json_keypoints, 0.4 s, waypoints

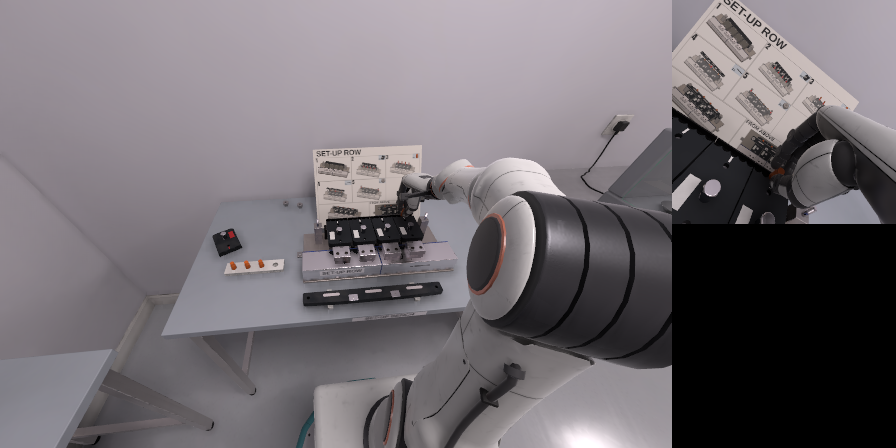R 638 -163 945, 21 0 -98, 98 0 21, 5, tips 22 53 177, 33 80 178, 9 79 178, -14 59 85, -31 57 77. Base. Head -6 42. Camera 24 147 1457, 74 -8 -67, -10 -99 0
{"arm": {"points": [613.3, -162.7, 1062.8, 625.8, -163.2, 942.8, 650.4, -163.2, 948.0], "thumb": [21.7, 53.0, 176.6], "index": [33.4, 79.9, 178.1], "middle": [8.5, 78.9, 177.8], "ring": [-14.4, 59.0, 85.0], "little": [-30.7, 57.3, 77.0]}, "base": [0.0, 0.0, 0.000], "head": [-0.104, 0.733]}

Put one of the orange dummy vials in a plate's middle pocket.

{"arm": {"points": [631.8, -162.1, 1056.9, 633.1, -162.8, 936.5, 653.0, -162.8, 938.4], "thumb": [20.7, 57.0, 175.6], "index": [33.4, 77.2, 176.8], "middle": [8.5, 76.2, 177.1], "ring": [-14.5, 58.9, 84.9], "little": [-30.1, 57.3, 77.2]}, "base": [0.3, 0.1, 0.000]}
